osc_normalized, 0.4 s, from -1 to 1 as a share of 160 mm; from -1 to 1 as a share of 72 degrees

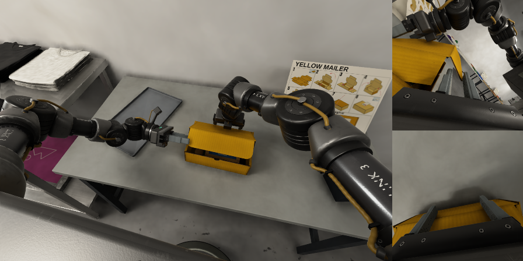R 675 11 73, 34 0 -94, 0 -100 0, 100. L 488 146 172, 0 -100 0, -79 0 62, 26. Base. Head 14 52. Camera 124 19 711, 60 15 -78, 25 -97 0

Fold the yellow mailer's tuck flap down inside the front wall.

[0.000, 0.000, 0.000, 0.000, 0.000, 0.000, -0.82, -0.006, 0.332, 0.140, 0.014, -0.222, -0.003, -0.18, 0.000, 0.000, 0.000, 0.000, 0.000]
